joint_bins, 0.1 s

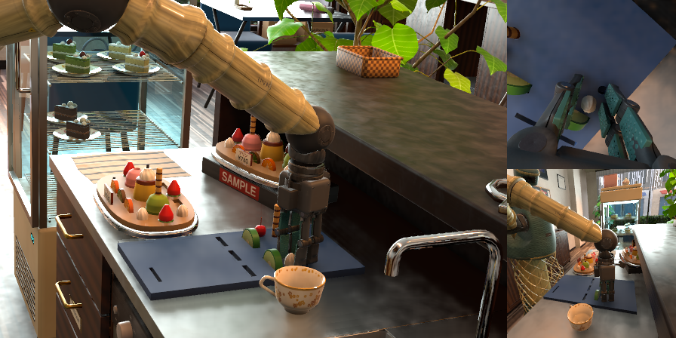R joints 117 33 34 82 -57 -58 -3, 864 -324 37, 0 0 -100, 50 -86 0, 35. Torso joints 582. Base. Camera 466 -1686 657, 21 93 -31, 98 -19 8

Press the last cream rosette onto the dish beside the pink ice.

128 128 128 128 128 128 128 79 128 128 128 128
